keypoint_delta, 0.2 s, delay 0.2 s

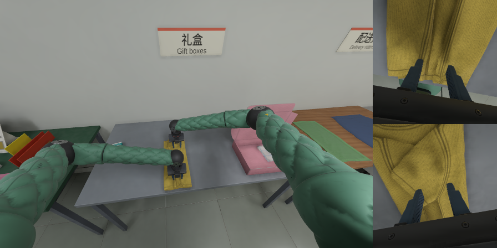R -73 752 656, 0 100 0, 99 0 14, 42. L -55 772 410, 0 100 0, 99 0 14, 42. Base. Camera 818, 0 63 78, 100 0 0

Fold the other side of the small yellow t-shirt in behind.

R500500500499500500499500500 L497528496494500500503499502 B500500500
